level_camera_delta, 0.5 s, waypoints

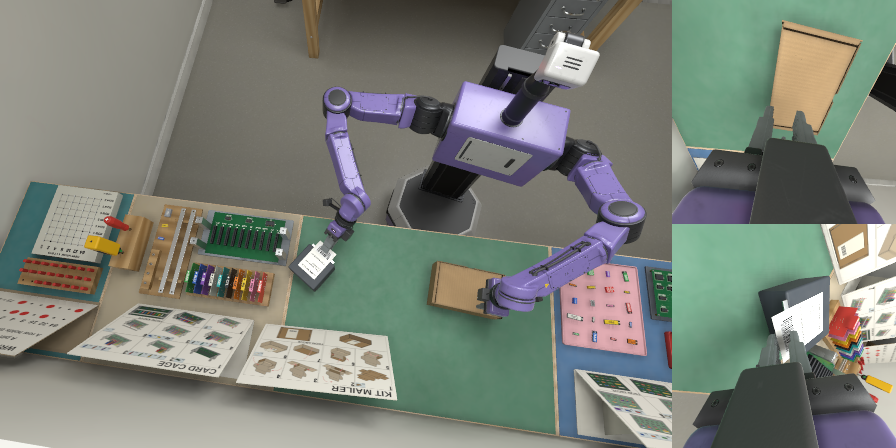R -48 1155 267, -44 74 -50, -49 -67 -56, 18. L 419 1051 80, 0 100 0, 20 0 98, 30. Base. Camera 1243, -2 96 29, 100 2 0

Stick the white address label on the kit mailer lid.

R500489500500499500482 L500500500 B500500500
